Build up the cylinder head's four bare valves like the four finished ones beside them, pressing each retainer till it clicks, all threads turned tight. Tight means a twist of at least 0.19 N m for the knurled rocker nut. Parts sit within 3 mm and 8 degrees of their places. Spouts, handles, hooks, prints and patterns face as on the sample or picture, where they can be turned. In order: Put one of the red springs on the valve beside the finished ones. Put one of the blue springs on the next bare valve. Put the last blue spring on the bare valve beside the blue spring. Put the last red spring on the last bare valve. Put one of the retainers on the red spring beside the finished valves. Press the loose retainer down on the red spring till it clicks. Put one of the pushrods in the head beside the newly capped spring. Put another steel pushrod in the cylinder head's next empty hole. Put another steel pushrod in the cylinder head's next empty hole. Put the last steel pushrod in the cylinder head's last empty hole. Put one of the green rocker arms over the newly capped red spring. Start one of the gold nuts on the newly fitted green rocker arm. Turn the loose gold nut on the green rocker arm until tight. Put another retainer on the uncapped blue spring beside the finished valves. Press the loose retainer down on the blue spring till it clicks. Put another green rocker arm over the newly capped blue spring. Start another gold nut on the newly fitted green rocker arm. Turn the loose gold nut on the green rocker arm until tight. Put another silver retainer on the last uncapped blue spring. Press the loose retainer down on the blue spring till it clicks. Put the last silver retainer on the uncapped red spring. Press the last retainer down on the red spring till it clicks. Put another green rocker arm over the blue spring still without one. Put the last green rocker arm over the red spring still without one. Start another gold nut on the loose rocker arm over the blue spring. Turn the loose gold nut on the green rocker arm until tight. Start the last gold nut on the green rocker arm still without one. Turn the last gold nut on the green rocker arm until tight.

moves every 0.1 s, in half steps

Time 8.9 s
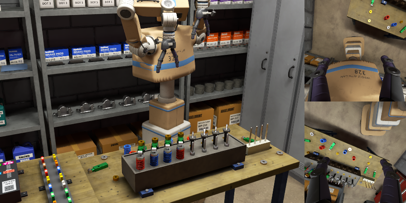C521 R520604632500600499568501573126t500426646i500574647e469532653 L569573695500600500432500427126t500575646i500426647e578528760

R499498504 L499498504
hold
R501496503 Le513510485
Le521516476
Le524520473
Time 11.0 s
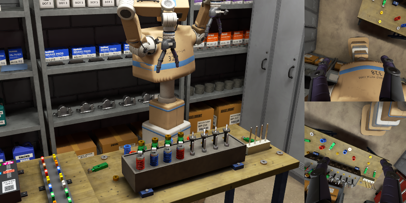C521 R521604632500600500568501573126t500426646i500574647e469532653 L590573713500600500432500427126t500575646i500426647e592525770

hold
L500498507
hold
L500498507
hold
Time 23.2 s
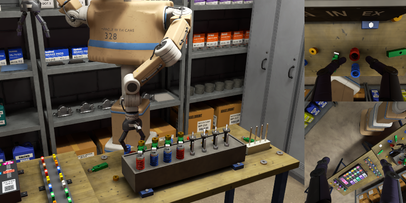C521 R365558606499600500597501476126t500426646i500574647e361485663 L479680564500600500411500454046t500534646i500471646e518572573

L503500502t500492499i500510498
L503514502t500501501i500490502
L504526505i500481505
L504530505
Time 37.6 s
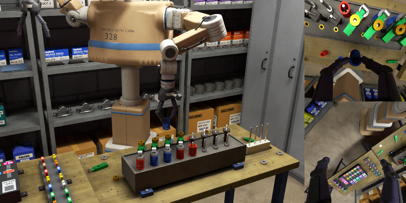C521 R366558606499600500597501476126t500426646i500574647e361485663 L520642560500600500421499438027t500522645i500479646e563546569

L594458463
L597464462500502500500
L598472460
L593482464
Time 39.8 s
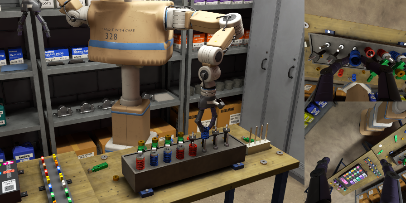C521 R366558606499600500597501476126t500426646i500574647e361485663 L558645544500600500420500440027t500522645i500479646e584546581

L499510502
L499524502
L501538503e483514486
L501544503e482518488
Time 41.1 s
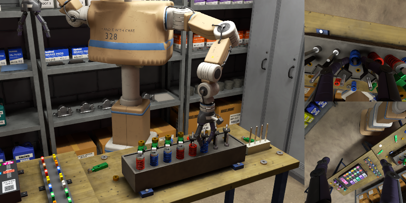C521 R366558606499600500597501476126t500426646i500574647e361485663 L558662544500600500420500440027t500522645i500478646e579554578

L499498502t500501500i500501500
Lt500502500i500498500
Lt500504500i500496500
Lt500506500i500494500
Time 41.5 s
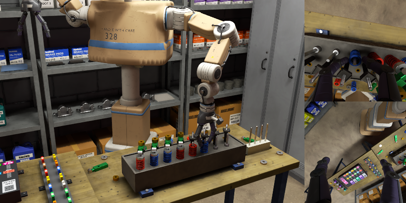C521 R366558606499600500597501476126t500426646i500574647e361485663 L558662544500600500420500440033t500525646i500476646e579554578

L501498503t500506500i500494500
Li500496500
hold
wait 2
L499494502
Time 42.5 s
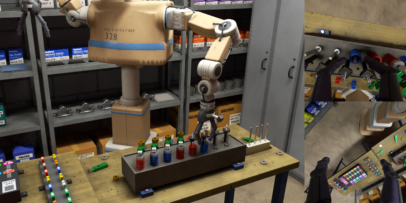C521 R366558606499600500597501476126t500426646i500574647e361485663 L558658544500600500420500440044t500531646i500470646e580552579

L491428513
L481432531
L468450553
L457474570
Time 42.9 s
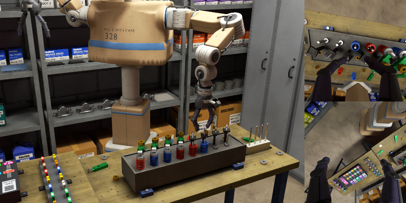C521 R366558606499600500597501476126t500426646i500574647e361485663 L554645550500600499420500440044t500531646i500470646e586546583

L447496580
L444514588
L444526588
L445536586e471526478
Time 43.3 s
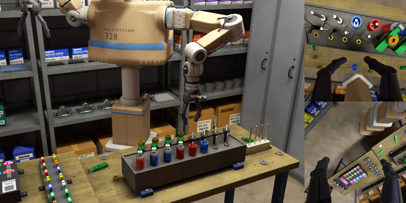C521 R366558606499600500597501476126t500426646i500574647e361485663 L543647567501600499420500440044t500531646i500470646e585548582

L446544582e463532472
L450550580e456542472
L453554575e452550474
L456558571
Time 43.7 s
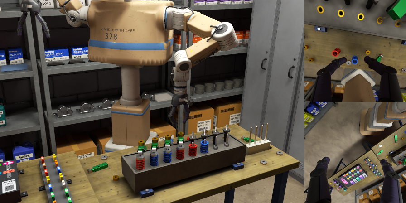C521 R366558606499600500597501476126t500426646i500574647e361485663 L532658584501600500420500440044t500531646i500470646e575557576

L460562565
L466564557
L474564545
L480560532
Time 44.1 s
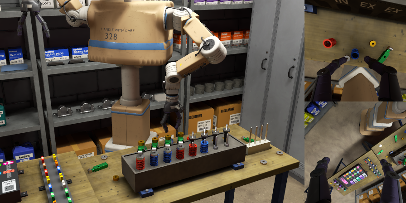C521 R366558606499600500597501476126t500426646i500574647e361485663 L524673596501600500420501440044t500531646i500470646e565571576

L489550519
L496534509
L499514504
hold
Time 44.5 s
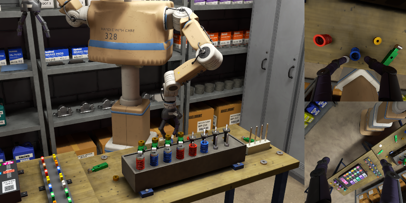C521 R366558606499600500597501476126t500426646i500574647e361485663 L523681598501600500420500440044t500531646i500470646e562577577

hold
L502498501
L502506501
L503520502
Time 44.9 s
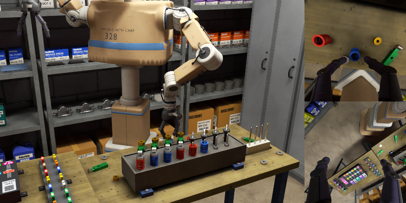C521 R366558606499600500597501476126t500426646i500574647e361485663 L523682598500600500420500440044t500531646i500470646e562578578

L502526504
L502524501
L502518501
hold
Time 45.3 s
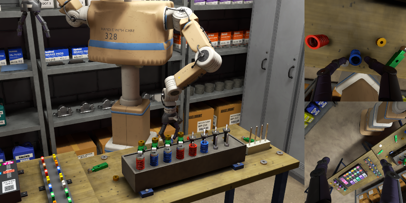C521 R366558606499600500597501476126t500426646i500574647e361485663 L523687598501600500420500440044t500531646i500470646e562581579

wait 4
L502498501
hold
hold
hold
Lt500496500i500505500
hold
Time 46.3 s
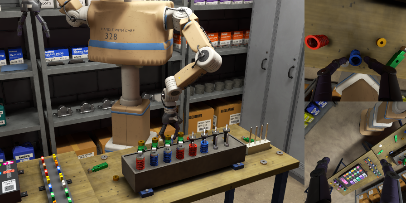C521 R366558606499600500597501476126t500426646i500574647e361485663 L523687598500600500420500440040t500529646i500472646e562581579

Lt500496500
Lt500496500i500505500
Lt500496500
Lt500496500i500504500
Lt500501500i500501500
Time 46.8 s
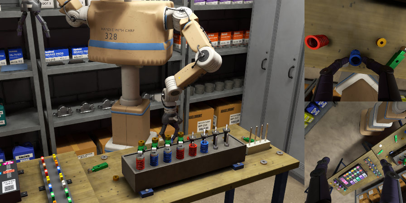C521 R366558606499600500597501476126t500426646i500574647e361485663 L523687598500600500420500440031t500524646i500477647e562581579

Lt500495499i500509498
Lt500489496i500518494
Lt500483494i500523490
L503486499i500522491
L508464496t500483494i500523491
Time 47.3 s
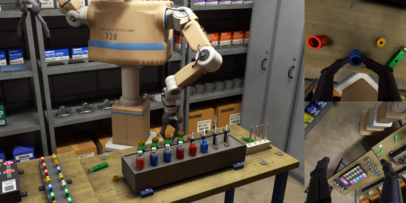C521 R366558606499600500597501476126t500426646i500574647e361485663 L523685598500600500420500440027t500523645i500480646e562580579

L519442484
L536426469e545434487
L547420457502500501500e555422494
L553420451
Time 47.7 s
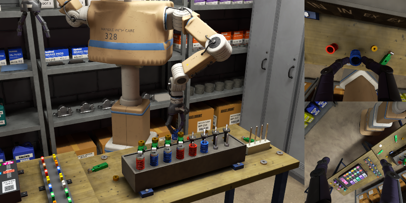C521 R366558606499600500597501476126t500426646i500574647e361485663 L531670590500600500420500440027t500522645i500479646e572568577

L555422448
L557422445
L560426444
L560432444
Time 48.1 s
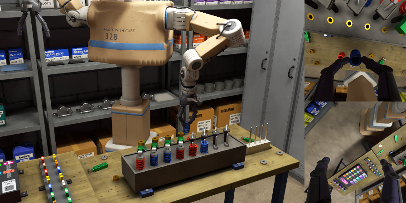C521 R366558606499600500597501476126t500426646i500574647e361485663 L543654578499600500420499440027t500522645i500479646e586553583

L561434440
L563438441
L565440438
L566446436
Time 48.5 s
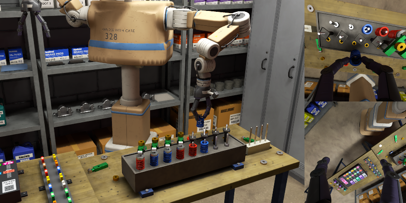C521 R366558606499600500597501476126t500426646i500574647e361485663 L557641564499600500420499440027t500522645i500479646e594545592

L561460440
L555476448e498486499
L548496455e494492491
L538516463
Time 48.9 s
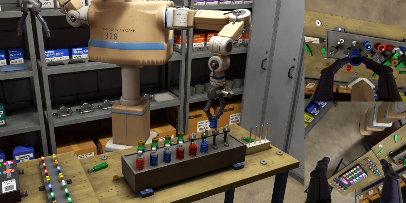C521 R366558606499600500597501476126t500426646i500574647e361485663 L569638553499600501420500440027t500522645i500479646e595543593

L527530475
L514538487
L505532496
L502514501
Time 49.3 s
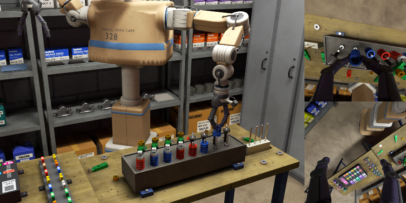C521 R366558606499600500597501476126t500426646i500574647e361485663 L572646550500600501420500440027t500522645i500479646e593546590

L499500504
hold
L498496503
hold
hold
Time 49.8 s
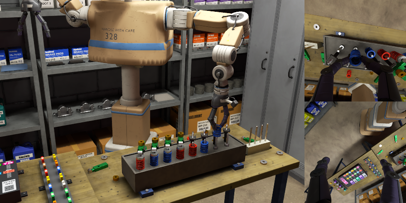C521 R366558606499600500597501476126t500426646i500574647e361485663 L572646550500600500420500440027t500522645i500479646e593546590

L496496502
hold
hold
hold
L499500504
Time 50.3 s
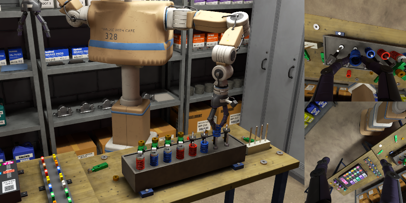C521 R366558606499600500597501476126t500426646i500574647e361485663 L571646550500600500420500440027t500522645i500479646e593546590

L499504504
L499514504
L498522503
L499532502
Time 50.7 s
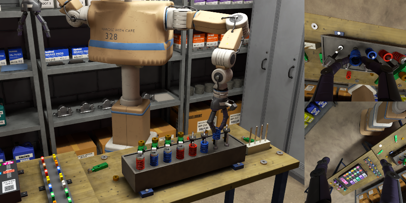C521 R366558606499600500597501476126t500426646i500574647e361485663 L571650550500600500420500440027t500522645i500479646e592547589

L499542502
L499544502
L501540503
L499530504
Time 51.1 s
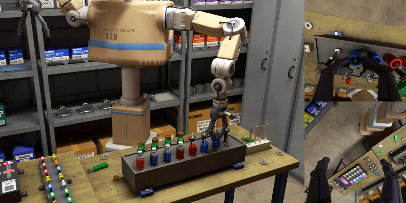C521 R366558606499600500597501476126t500426646i500574647e361485663 L572660550500600501420500440027t500522645i500479646e589552587

L498520503
L499508502
hold
hold
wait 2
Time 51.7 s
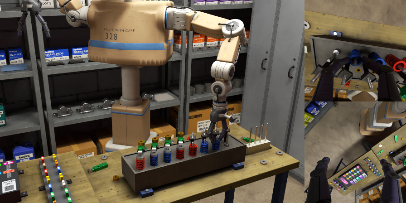C521 R366558606499600500597501476126t500426646i500574647e361485663 L571662550500600500420500440027t500522645i500479646e588554586

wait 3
L501498503t500492497i500512496
Lt500499500i500501500
Lt500502500i500498500
Lt500504500i500496500
Lt500507500i500493500
Lt500507500i500493500
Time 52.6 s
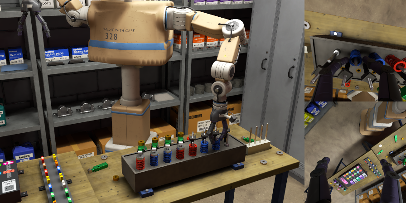C521 R366558606499600500597501476126t500426646i500574647e361485663 L572662550500600500420500440036t500528646i500475646e588554586

Lt500503500
Li500498500
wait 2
L499494502
L499492502
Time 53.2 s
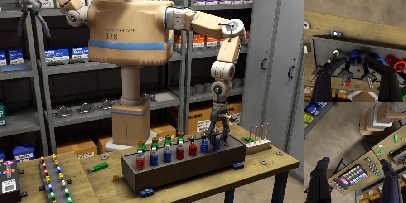C521 R366558606499600500597501476126t500426646i500574647e361485663 L572662550500600500420500440044t500531646i500470646e588554586

L498478503
L499458504
L496440509
L494426520
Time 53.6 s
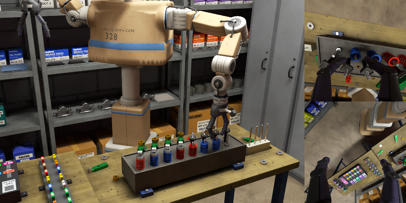C521 R366558606499600500597501476126t500426646i500574647e361485663 L571654551500600500420500440044t500531646i500470646e591550589

L484434537
L474454562e526480530
L465482583e522492528
L461508592e517506524
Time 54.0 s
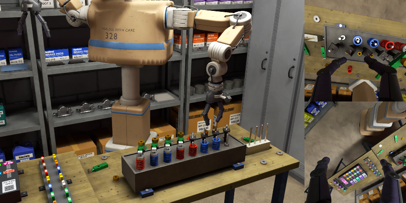C521 R366558606499600500597501476126t500426646i500574647e361485663 L566645562500600499420500440044t500531646i500470646e597546596

L461526595e508514513
L461538595e506522509
L462550590e495530497
L465556585e491536492
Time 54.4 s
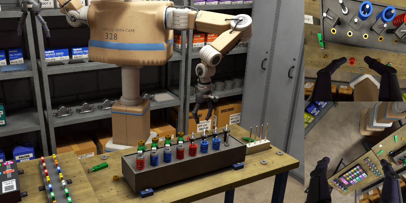C521 R366558606499600500597501476126t500426646i500574647e361485663 L559653582500600500420500440044t500531646i500470646e598550598

L466564581e486546488
L469566573e480552486
L473570564
L478572553
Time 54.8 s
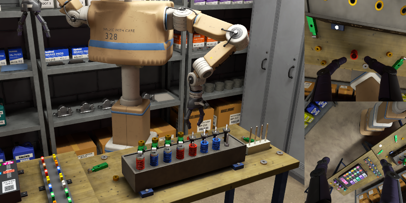C521 R366558606499600500597501476126t500426646i500574647e361485663 L552668597500600500420500440044t500531646i500470646e594561594

L485564536e480554501
L491554523e485546507
L496536512
L499514504
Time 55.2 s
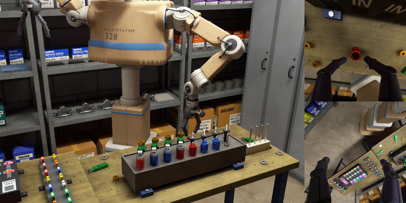C521 R366558606499600500597501476126t500426646i500574647e361485663 L550680603500600500420500440044t500531646i500470646e590571595

hold
hold
L500510500
L500524500
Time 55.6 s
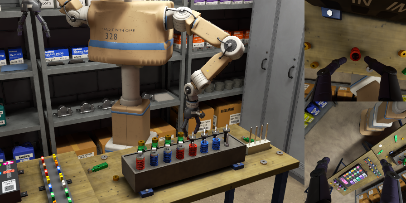C521 R366558606499600500597501476126t500426646i500574647e361485663 L550682603500600500420500440044t500531646i500470646e590571595

L502528501
L501522503
L501512503498500499500
hold
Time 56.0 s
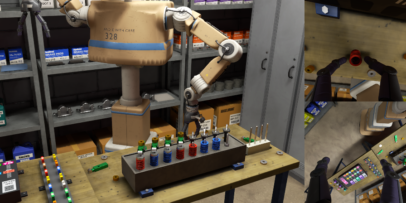C521 R366558606499600500597501476126t500426646i500574647e361485663 L550687603500600500420500440044t500531646i500470646e588575594

L499498502
hold
Lt500496500i500505500
hold
Lt500496500
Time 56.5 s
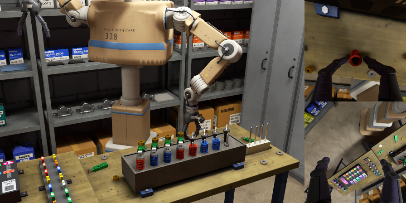C521 R366558606499600500597501476126t500426646i500574647e361485663 L550687602500600500420500440038t500528646i500473646e588575594

Lt500496500i500504500
Lt500496500i500504500
Lt500496500i500504500
Lt500501500i500501500
Lt500495499i500508498
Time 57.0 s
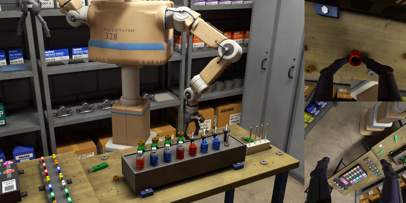C521 R366558606499600500597501476126t500426646i500574647e361485663 L550687602500600500420500440031t500524646i500477647e588575594

Lt500489496i500517494
Lt500483494i500523491
L500494500
L507476493i500523491
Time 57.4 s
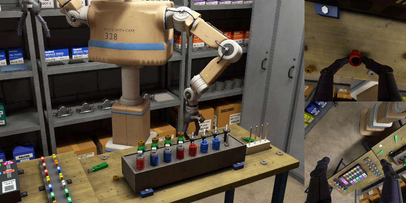C521 R366558606499600500597501476126t500426646i500574647e361485663 L550687602500600500420500440027t500522645i500479646e588575594

L515454481
L528434466
L536420455
L542414449
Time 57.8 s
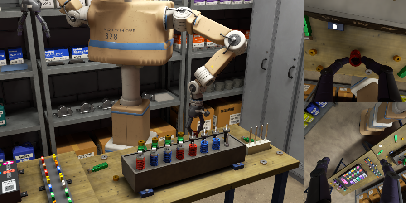C521 R366558606499600500597501476126t500426646i500574647e361485663 L555674595500600499420500440027t500522645i500479646e595564597

L545414446
L547414442
L546416440
L548422438
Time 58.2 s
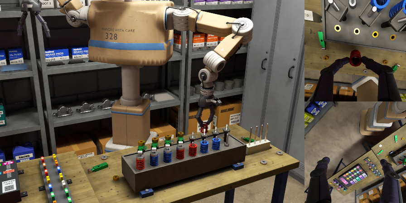C521 R366558606499600500597501476126t500426646i500574647e361485663 L565657583500600499420499440027t500522645i500479646e602553604

L549424436
L549428436
L551432433
L550448438500500500500
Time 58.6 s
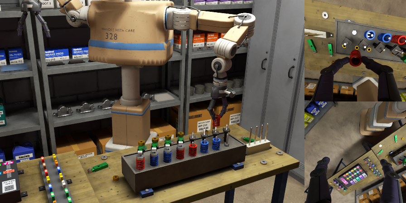C521 R366558606499600500597501476126t500426646i500574647e361485663 L576642569500600500420500440027t500522645i500479646e604548607

L543468445
L536494455
L527516465
L516532480
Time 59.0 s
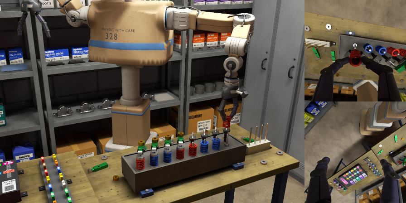C521 R366558606499600500597501476126t500426646i500574647e361485663 L584640558499600500420499440027t500522645i500479646e602548603

L507538490
L503526499
hold
L498496503
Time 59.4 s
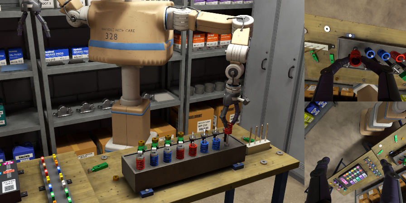C521 R366558606499600500597501476126t500426646i500574647e361485663 L585646557500600500420500440027t500522645i500479646e601550601

hold
hold
hold
L498508503
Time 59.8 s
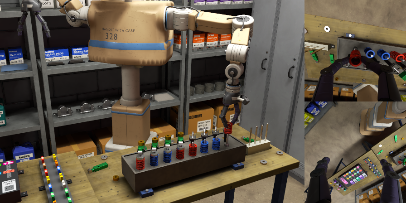C521 R366558606499600500597501476126t500426646i500574647e361485663 L585646556500600500420499440027t500522645i500479646e601550601

L498524503e491502484
L501536503
L499542502
L499546504
